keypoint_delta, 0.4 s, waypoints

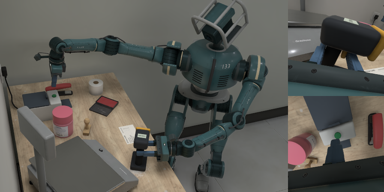R -346 957 1385, -14 99 -4, -30 0 95, 0. L 74 1033 1066, -100 4 -5, -5 -1 100, 46. Camera 1890, 5 58 81, 100 -9 0

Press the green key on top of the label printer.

R494534501500500497498500506 L500500500498500546503500453
